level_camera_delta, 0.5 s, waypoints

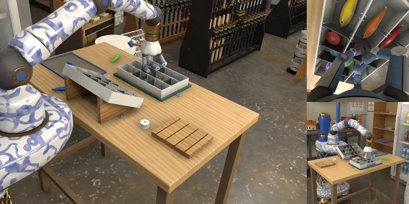R 21 606 1217, 0 100 0, 70 0 72, 10, tips 0 1 147, 16 10 108, -16 9 109. Base. Camera 647, 3 53 85, 100 -6 0

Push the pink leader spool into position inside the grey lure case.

R497473499500499500499t500500500i500500500m500500500 B500500500
